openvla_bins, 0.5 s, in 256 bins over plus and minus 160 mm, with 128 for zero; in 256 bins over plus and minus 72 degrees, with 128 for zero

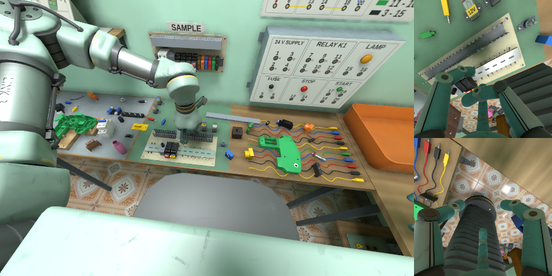R 518 189 338, 0 58 82, -12 81 -57, 73, tips 0 -45 147, 38 22 147, -38 22 147. L -64 -7 563, 0 57 82, 99 10 -7, 36, tips 0 -28 106, 22 -12 147, -22 -13 146. Base. Head 7 55. Camera 545, 0 -58 -82

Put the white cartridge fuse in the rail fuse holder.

129 128 128 128 128 128 132 128 128 128 128 128 128 128 128 128 212 125 137 127 128 128 64 128 128 128 128 128 128 128 128 128 128 128 128 128 128
